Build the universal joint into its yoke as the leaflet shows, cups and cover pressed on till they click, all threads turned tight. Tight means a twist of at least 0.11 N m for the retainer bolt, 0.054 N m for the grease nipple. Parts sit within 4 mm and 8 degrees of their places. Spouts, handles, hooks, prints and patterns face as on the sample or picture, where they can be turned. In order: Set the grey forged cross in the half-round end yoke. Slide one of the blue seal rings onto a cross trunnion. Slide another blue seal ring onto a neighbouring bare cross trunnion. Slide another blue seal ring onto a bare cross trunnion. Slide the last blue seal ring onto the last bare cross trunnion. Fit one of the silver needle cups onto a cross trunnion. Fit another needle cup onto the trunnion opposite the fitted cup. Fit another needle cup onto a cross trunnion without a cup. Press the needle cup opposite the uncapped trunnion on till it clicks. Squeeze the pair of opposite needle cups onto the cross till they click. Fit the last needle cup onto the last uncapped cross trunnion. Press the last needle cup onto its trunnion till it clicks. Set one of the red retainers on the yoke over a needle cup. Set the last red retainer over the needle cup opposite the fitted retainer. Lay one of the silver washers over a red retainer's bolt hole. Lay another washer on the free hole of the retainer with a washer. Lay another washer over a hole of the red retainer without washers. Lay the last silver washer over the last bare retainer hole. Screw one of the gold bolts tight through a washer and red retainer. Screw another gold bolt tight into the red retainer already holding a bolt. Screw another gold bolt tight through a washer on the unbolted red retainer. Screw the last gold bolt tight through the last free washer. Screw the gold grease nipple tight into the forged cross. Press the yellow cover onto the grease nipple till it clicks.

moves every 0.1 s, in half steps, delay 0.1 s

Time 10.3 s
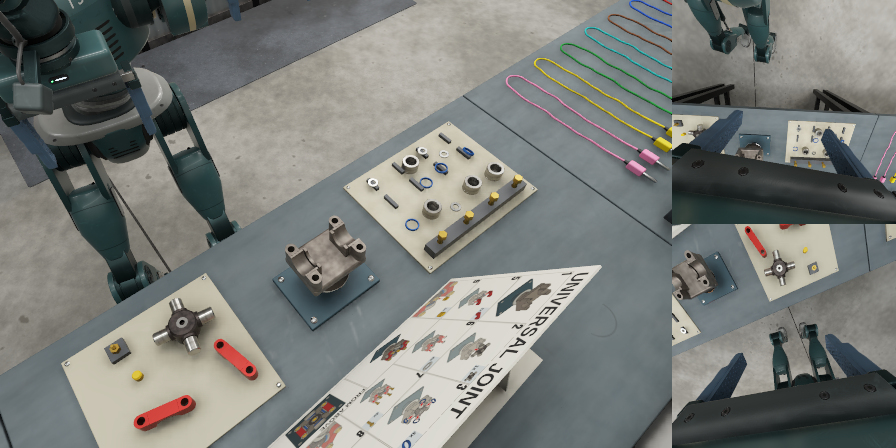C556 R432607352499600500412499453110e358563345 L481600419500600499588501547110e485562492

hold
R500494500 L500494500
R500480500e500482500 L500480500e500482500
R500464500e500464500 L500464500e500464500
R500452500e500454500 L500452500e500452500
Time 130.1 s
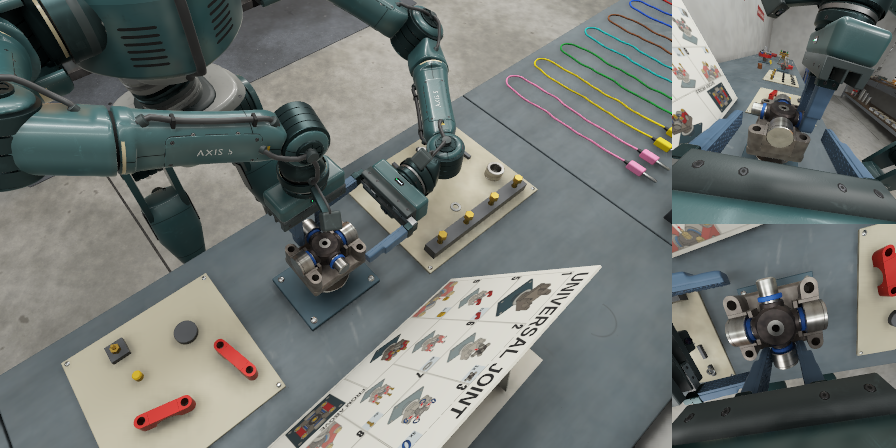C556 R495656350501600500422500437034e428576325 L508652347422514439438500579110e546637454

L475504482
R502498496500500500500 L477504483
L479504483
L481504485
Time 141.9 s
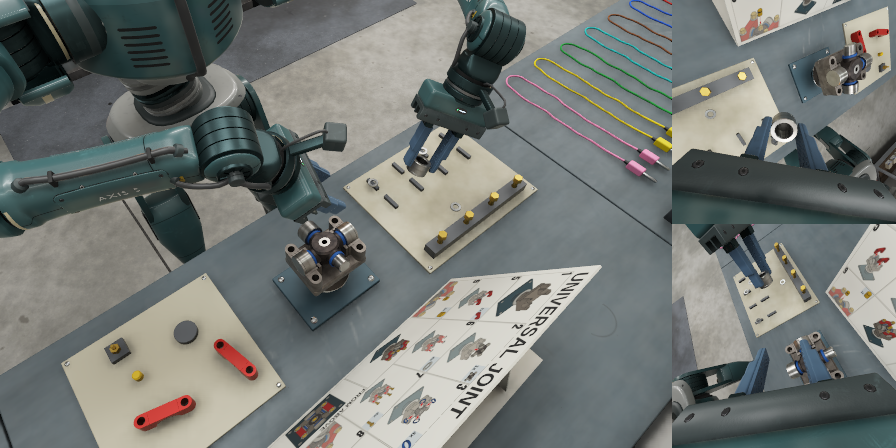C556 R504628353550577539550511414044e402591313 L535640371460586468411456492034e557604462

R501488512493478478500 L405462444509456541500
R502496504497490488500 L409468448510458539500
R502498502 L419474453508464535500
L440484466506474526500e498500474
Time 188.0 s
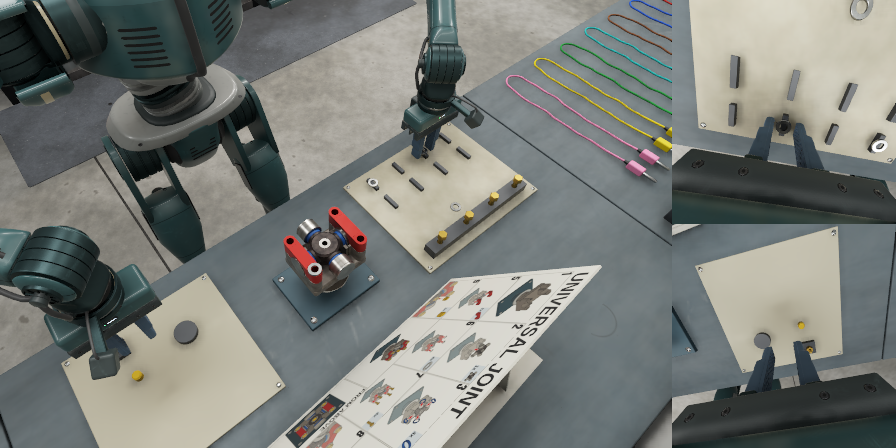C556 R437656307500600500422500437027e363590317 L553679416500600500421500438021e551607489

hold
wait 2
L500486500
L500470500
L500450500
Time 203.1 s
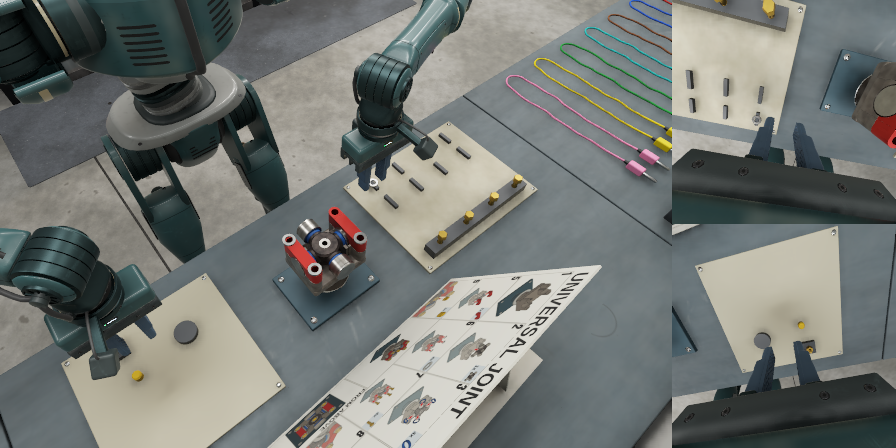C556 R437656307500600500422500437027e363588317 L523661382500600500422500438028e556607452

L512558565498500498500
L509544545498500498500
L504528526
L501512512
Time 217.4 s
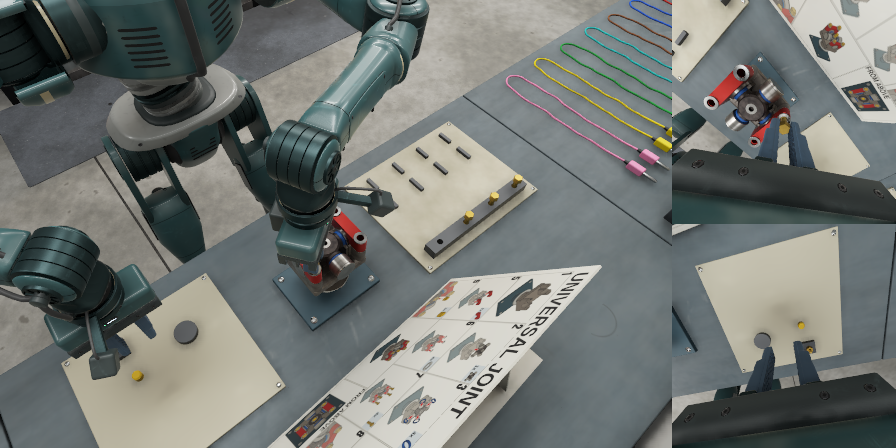C556 R437656307500600500422500437027e363589317 L497642329500600500475500403014e526596398

L500512500
L500512500
L500512500
hold
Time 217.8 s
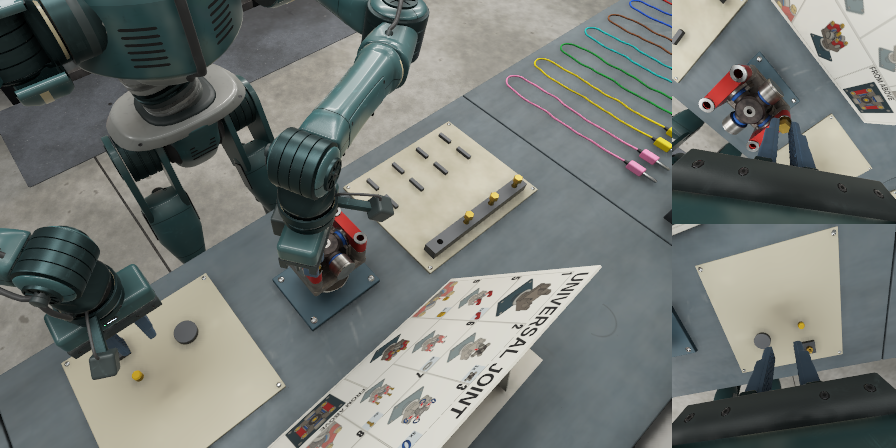C556 R437656307500600500422500437027e363589317 L497645329500600500475500403014e526597398

L500500500
hold
hold
hold
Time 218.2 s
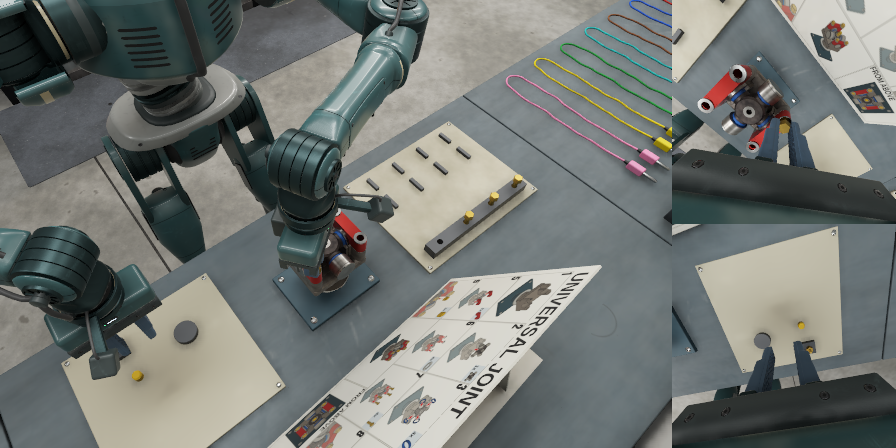C556 R437656307500600500422500437027e363589317 L497645329500600500475500403014e526597398

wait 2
L500500500500544500500
L500500500502590500500
L500500500502612500500
L498500498502612500500
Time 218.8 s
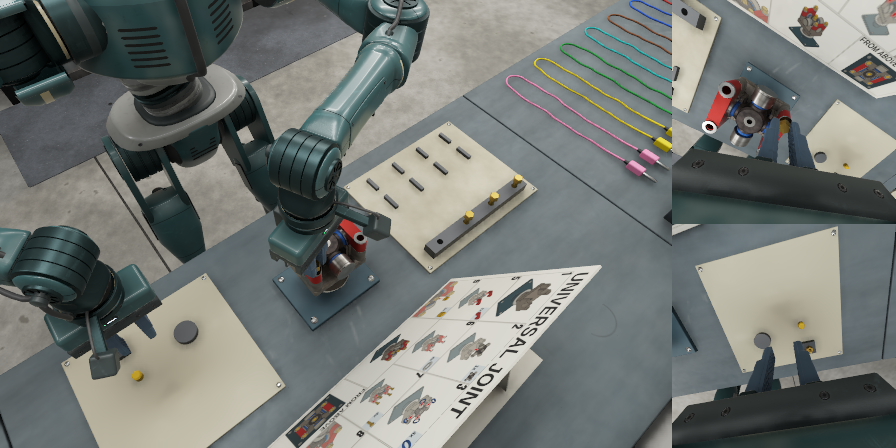C556 R437656307500600500422500437027e363589317 L497645329500600500439500421014e526596398

L498500498502612500500
L498500498502614500500
L498500498502614502500
L498500498502614502500
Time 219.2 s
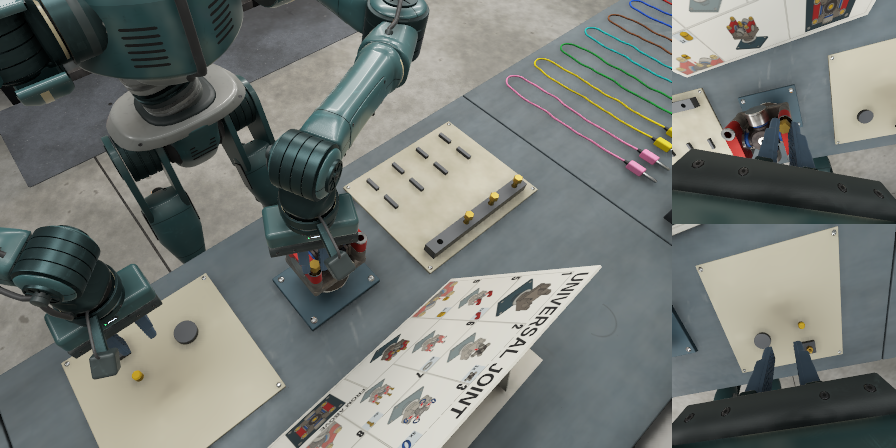C556 R437656307500600500422500437027e363589317 L498645329500600500400500499014e526596398

L498500498500614502500
L496500498500614502500
L496500498502614502500
L496500498502614502500
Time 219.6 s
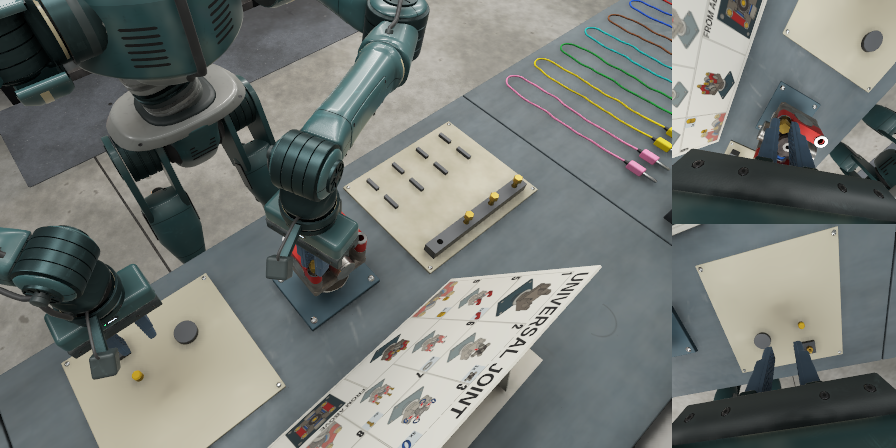C556 R437656307500600500422500437027e363589317 L498645329500600501430499572014e526596398

L496500500502614502500
L496500500502614502500
L496500500502614502500
L496500500502614502500
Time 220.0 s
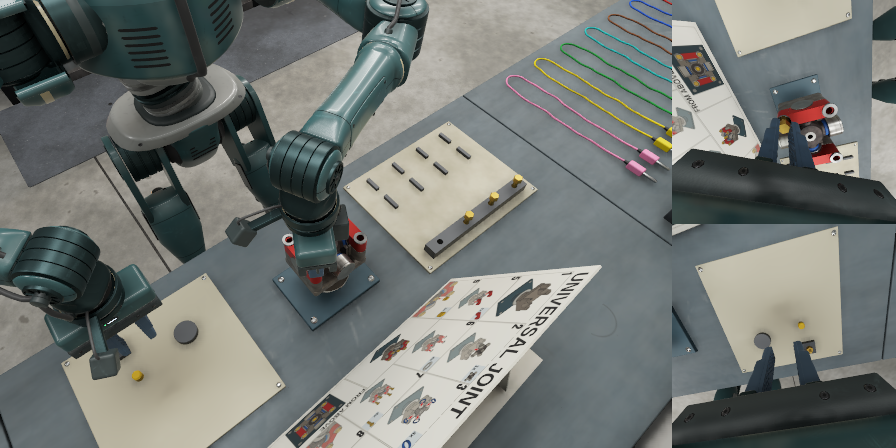C556 R437656307500600500422500437027e363589317 L498645329500600501504499600014e525595398

L496500500502614502500
L496500502504614502500
L496500502504614500500
L496500502504614500500
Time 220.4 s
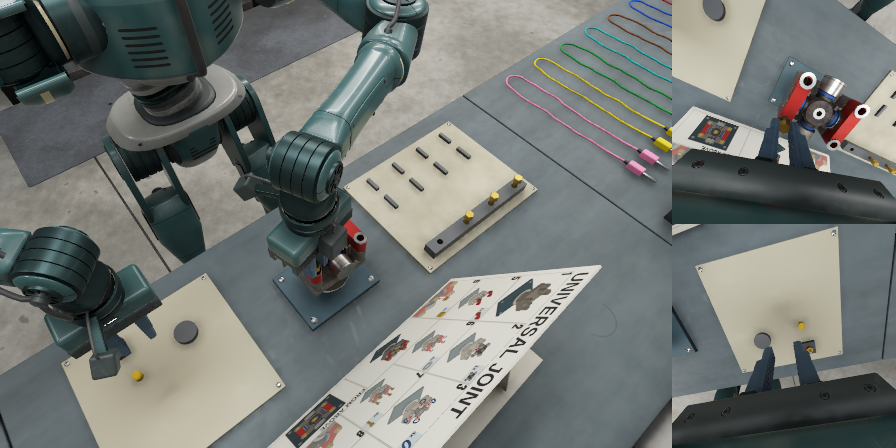C556 R437656306500600500422500437027e363589317 L498645328500600501575499566014e525595398

L496500502502614500500
L496500502502606502500
L498500502502568500500
L498500502502528500500
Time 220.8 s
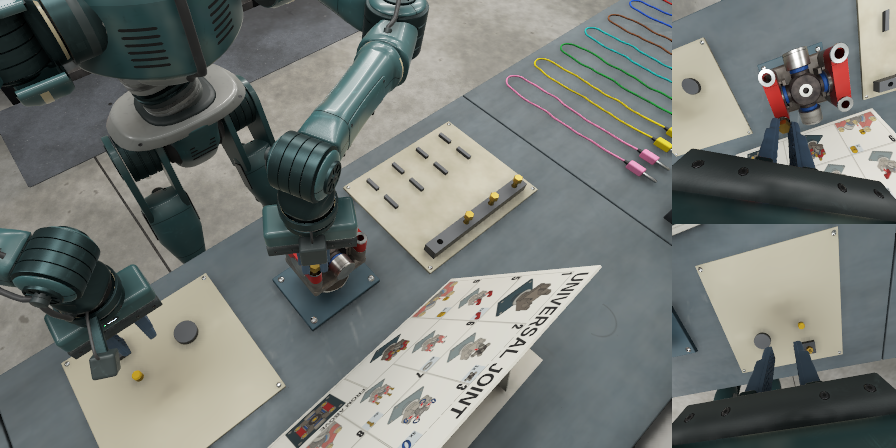C556 R437656307500600500422500437027e363589317 L498645328501600500600499503014e525595398

hold
hold
L498500502502498500510
L498500502502490500508
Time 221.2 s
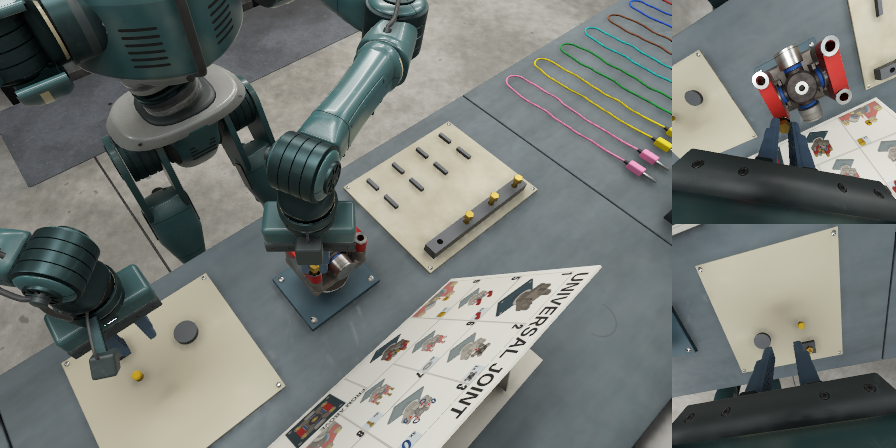C556 R437656307500600500422500437027e363589317 L497645328501600501600499500016e525595398

L500500500500450500500
L500500498498406500500
L500500500496384500500
L500500500498378500500
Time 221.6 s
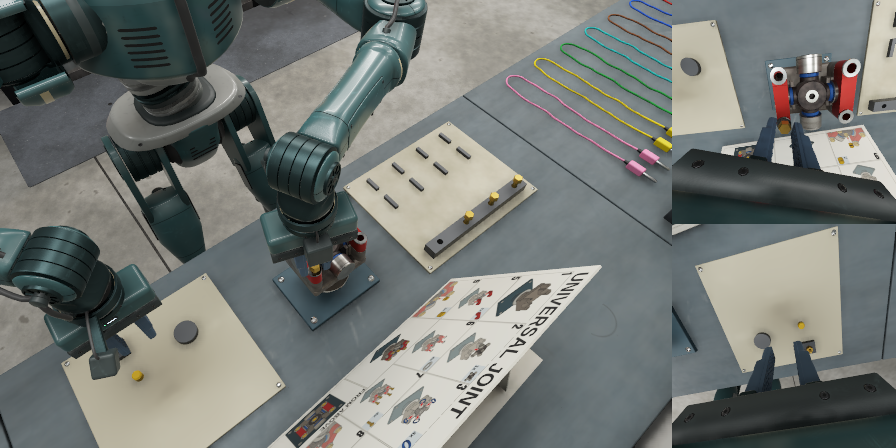C556 R437656307500600500422500437027e363589317 L497645328500600501585499552022e525595398

L502500500498378500500
L500500500498378500500
L500500500498378500500
L500500500498378500500
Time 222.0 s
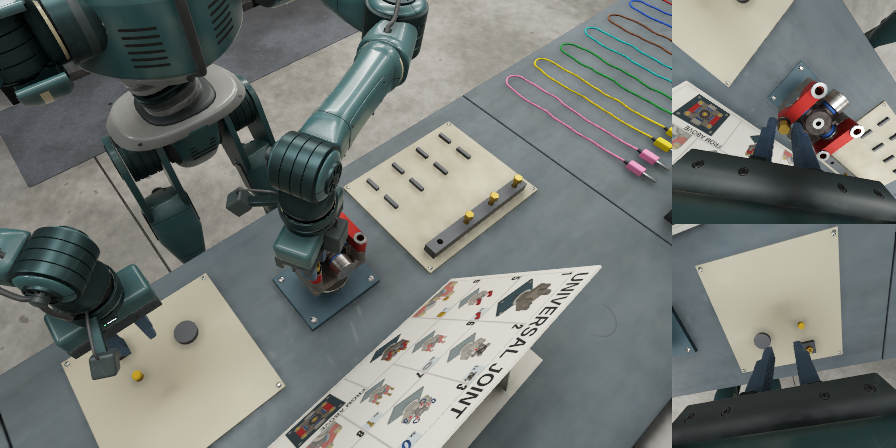C556 R437656307500600500422500437027e363589317 L497645328500600500515500599022e526595398

L500500500498378500500
L500500500498378500500e500508498
L500500500498378500500
L500500500498376498500
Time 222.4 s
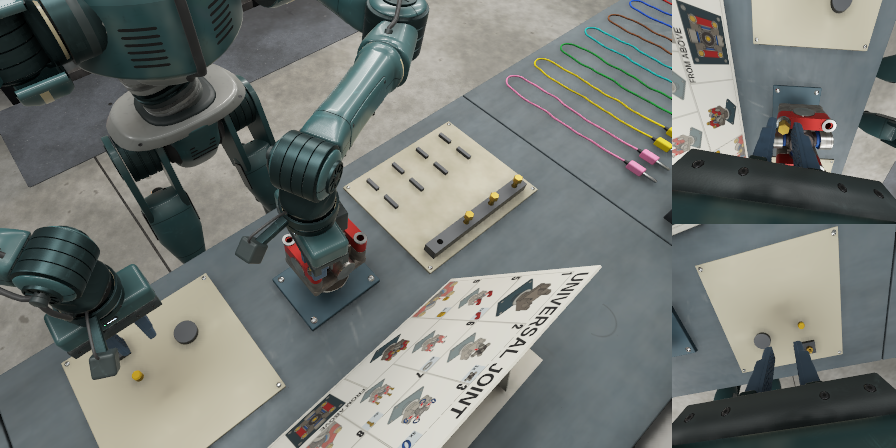C556 R437656307500600500422500437027e363589317 L497645328499600500434500575022e526596398

L500500500498376498500
L498500500498378500500
L500500500498378500500
L500500500498378500500
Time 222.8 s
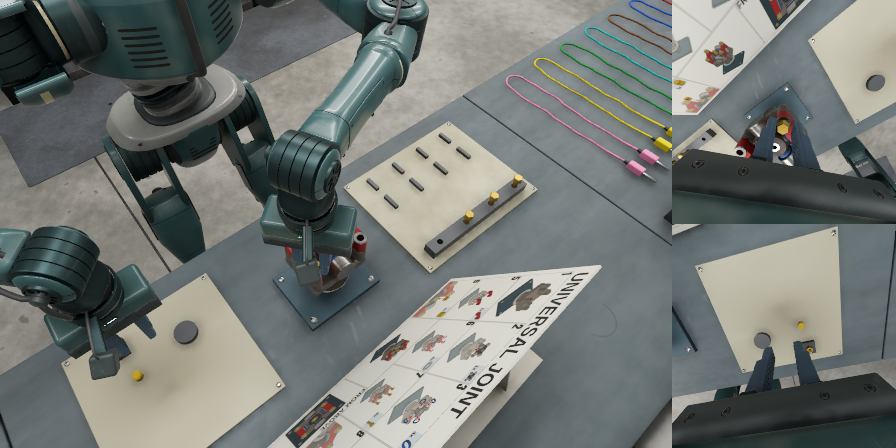C556 R437656307500600500422500437027e363589317 L497645328500600500400500497022e526596398

L500500500498378500500
L500500500498378500500
L500500500500378500500
L500500500500378500500
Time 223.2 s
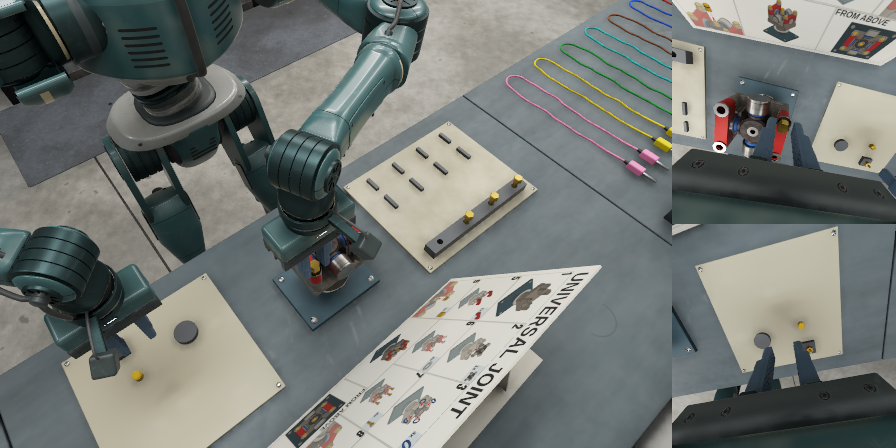C556 R437656307500600500422500437027e363589317 L497645328500600500438500422022e526596398

L500500500498378500500
L500500500498378498500
L500500500498378500500
L500500500500386500500
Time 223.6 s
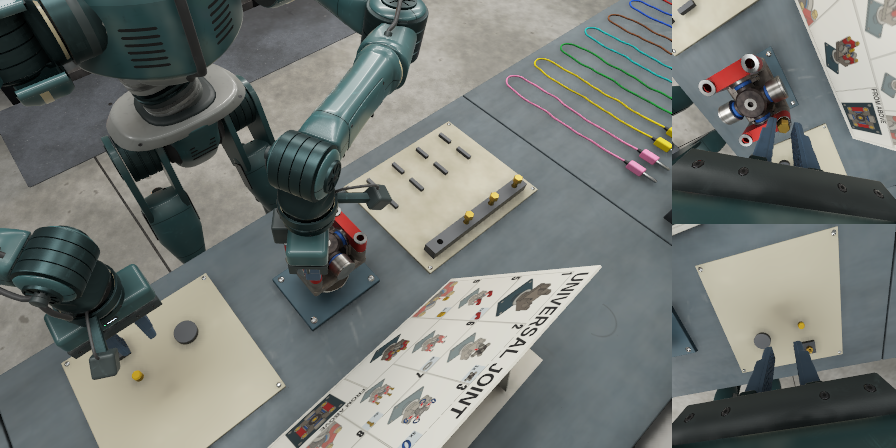C556 R437656307500600500422500437027e363589317 L497645328500600500520500402022e525597398

L502500500500424500500
L500500500500470500489
hold
hold
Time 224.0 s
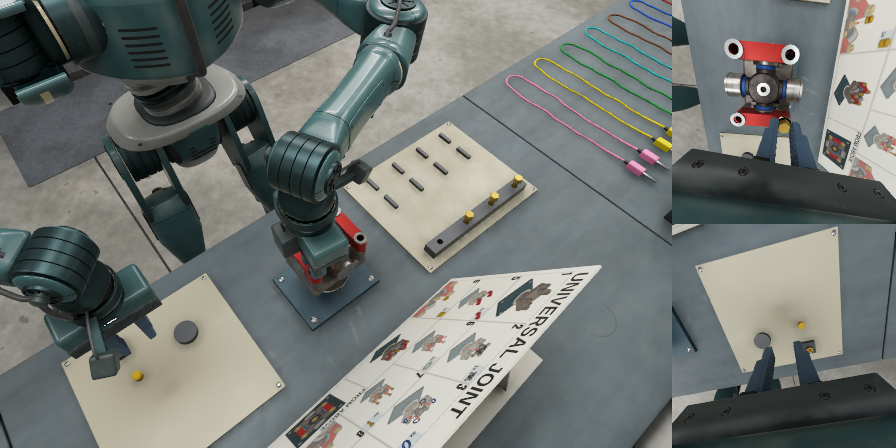C556 R437656307500600500422500437027e363589317 L497645328500600500551500414014e525597398

hold
L500500500500508500500
L500500500500548500500
L500500500500592500500
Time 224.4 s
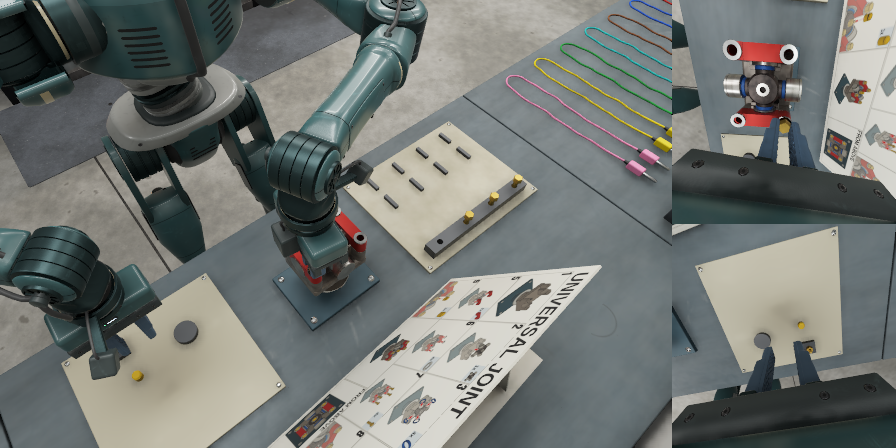C556 R437656307500600500422500437027e363589317 L497645328500600500539500408014e525597398

L500500500502616500500
L500500500502622500500
L500500500502624500500
L500500498502622500500
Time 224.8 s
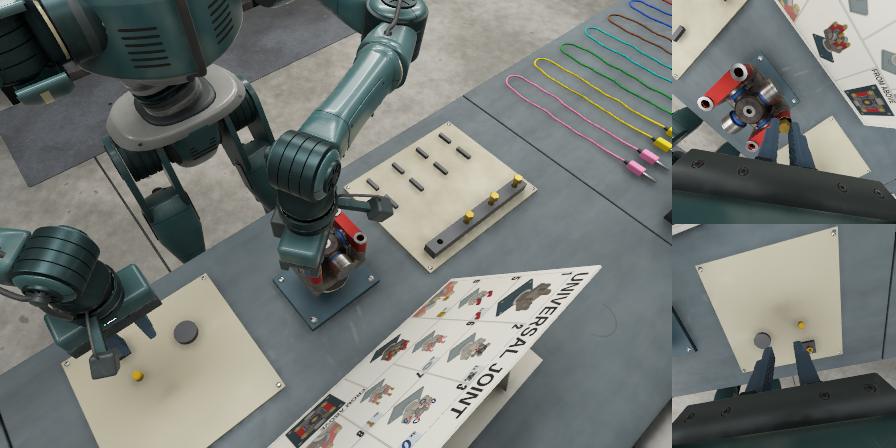C556 R437656307500600500422500437027e363589317 L497645329500600500457500410014e526596398

L500500498502622500500
L500500498502622500500
L500500498502622502500
L498500498502622502500
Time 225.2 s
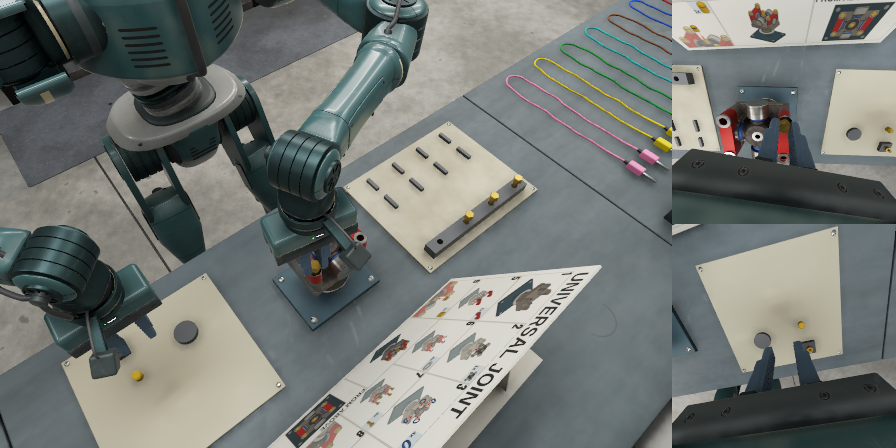C556 R437656307500600500422500437027e363589317 L498645329500600500403500475014e526596398

L498502498500624502500
L498502498500624502500
L498502498502622502500
L498502498502622500500
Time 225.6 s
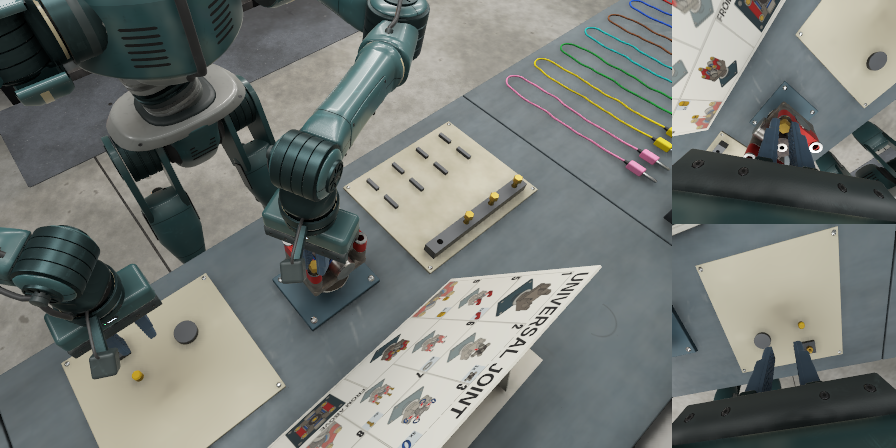C556 R437656307500600500422500437027e363589317 L498645329500600500418500558014e526595398

L496500498502624500500
L496500498502624502500
L496500498502622502500
L496500500502622502500
